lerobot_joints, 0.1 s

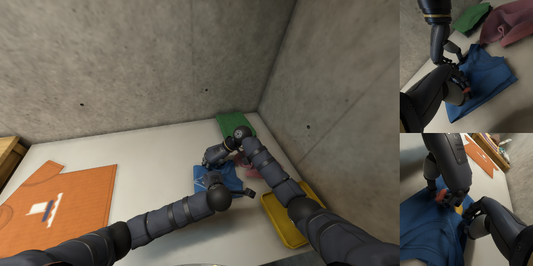R joints 29 15 -32 79 64 -87 -73, 484 -63 27, -1 2 -100, -21 98 2, 12, tips 16 36 121, 21 61 124, 4 64 124, -12 62 122, -28 64 109. L joints 19 5 -69 103 -16 -92 69, 390 -68 25, 1 0 -100, -100 -3 -1, 13, tips 15 -32 124, 21 -59 125, 4 -62 125, -12 -56 122, -28 -58 110. Torso joints 747. Base. Head 0 49. Camera 128 0 676, 66 0 -75, 0 -100 0
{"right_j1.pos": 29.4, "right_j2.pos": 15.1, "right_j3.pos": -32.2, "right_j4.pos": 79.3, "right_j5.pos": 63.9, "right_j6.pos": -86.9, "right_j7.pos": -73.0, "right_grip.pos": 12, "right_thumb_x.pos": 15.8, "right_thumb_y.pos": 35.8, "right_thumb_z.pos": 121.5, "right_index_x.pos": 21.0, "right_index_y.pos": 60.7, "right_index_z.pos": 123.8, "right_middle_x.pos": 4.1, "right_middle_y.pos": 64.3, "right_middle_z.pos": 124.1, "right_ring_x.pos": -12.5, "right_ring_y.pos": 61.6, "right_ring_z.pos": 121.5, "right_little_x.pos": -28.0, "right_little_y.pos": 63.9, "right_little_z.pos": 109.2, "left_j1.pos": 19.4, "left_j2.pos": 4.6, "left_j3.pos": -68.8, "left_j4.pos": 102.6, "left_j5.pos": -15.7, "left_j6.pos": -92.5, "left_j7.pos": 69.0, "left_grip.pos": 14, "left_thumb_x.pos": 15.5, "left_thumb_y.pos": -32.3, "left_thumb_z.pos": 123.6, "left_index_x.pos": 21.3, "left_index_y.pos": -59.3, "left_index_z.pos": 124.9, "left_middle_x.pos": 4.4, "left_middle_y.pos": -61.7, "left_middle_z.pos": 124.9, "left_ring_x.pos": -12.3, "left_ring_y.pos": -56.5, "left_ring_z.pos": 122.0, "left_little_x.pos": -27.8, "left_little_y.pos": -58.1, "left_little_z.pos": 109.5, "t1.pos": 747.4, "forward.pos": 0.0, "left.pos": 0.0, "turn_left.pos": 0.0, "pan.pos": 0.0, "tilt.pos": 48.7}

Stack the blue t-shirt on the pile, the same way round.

{"right_j1.pos": 28.9, "right_j2.pos": 15.0, "right_j3.pos": -32.0, "right_j4.pos": 80.1, "right_j5.pos": 63.2, "right_j6.pos": -86.2, "right_j7.pos": -71.4, "right_grip.pos": 11, "right_thumb_x.pos": 15.8, "right_thumb_y.pos": 35.8, "right_thumb_z.pos": 122.5, "right_index_x.pos": 21.0, "right_index_y.pos": 60.7, "right_index_z.pos": 124.8, "right_middle_x.pos": 4.3, "right_middle_y.pos": 64.2, "right_middle_z.pos": 123.9, "right_ring_x.pos": -12.5, "right_ring_y.pos": 60.2, "right_ring_z.pos": 121.6, "right_little_x.pos": -28.0, "right_little_y.pos": 62.5, "right_little_z.pos": 109.2, "left_j1.pos": 15.6, "left_j2.pos": 4.8, "left_j3.pos": -65.3, "left_j4.pos": 104.0, "left_j5.pos": -18.4, "left_j6.pos": -90.1, "left_j7.pos": 64.2, "left_grip.pos": 14, "left_thumb_x.pos": 15.4, "left_thumb_y.pos": -32.0, "left_thumb_z.pos": 123.7, "left_index_x.pos": 20.8, "left_index_y.pos": -59.2, "left_index_z.pos": 124.5, "left_middle_x.pos": 4.4, "left_middle_y.pos": -62.9, "left_middle_z.pos": 124.6, "left_ring_x.pos": -12.3, "left_ring_y.pos": -55.7, "left_ring_z.pos": 121.8, "left_little_x.pos": -27.8, "left_little_y.pos": -58.0, "left_little_z.pos": 109.5, "t1.pos": 746.7, "forward.pos": -0.2, "left.pos": 0.0, "turn_left.pos": 0.0, "pan.pos": 0.0, "tilt.pos": 48.7}
